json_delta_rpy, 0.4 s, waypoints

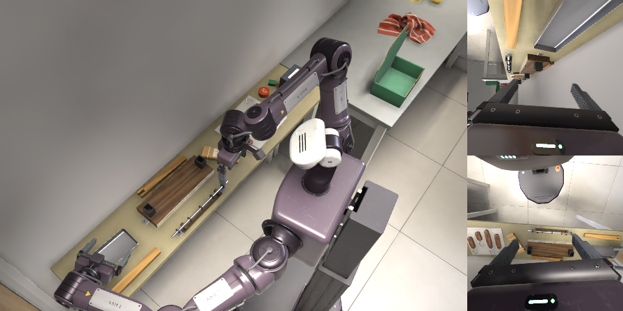R 306 21 1157, 0 0 -100, 0 100 0, 110. L 545 384 955, 23 -83 -51, 97 21 11, 110. Base. Camera -26 623 2230, 27 -49 -83, -86 -51 2

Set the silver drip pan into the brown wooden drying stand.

{"right": {"position": {"x": 0.8, "y": 0.1, "z": -0.3}, "rotation": {"roll": 0.1, "pitch": 0.0, "yaw": 0.0}}, "left": {"position": {"x": 29.0, "y": 4.4, "z": -33.7}, "rotation": {"roll": 24.6, "pitch": 2.2, "yaw": -5.4}}}
